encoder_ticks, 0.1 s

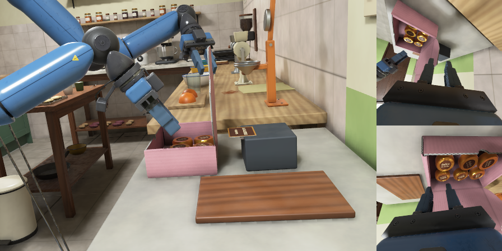R joints -20 -2 116 -9 -80 15, 517 -90 112, 56 5 -82, -7 100 1, 34. L joints 13 31 82 47 -104 -71, 635 184 205, 20 -68 -71, 96 29 0, 29. Torso joints 741. Base. Camera 527 -826 293, 3 97 -25, 99 -6 -9
1820,2028,3364,1951,1133,2224,34,2197,2398,2986,2578,866,1244,29,741,0,0,2048

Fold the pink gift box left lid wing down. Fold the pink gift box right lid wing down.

1983,2034,3391,2156,1128,1917,29,2192,2407,2962,2579,868,1225,29,741,0,0,2048
